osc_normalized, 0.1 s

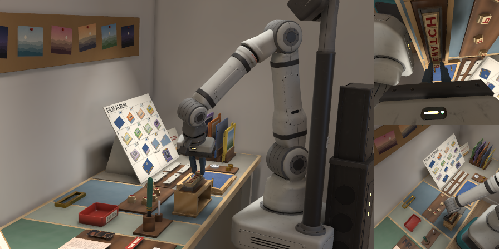R 290 186 111, 10 -43 -90, 98 22 1, 17. Camera -505 1648 581, 49 -85 -19, -86 -51 4

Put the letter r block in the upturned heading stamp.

[0.000, 0.002, -0.013, 0.000, 0.000, 0.000, 0.86]
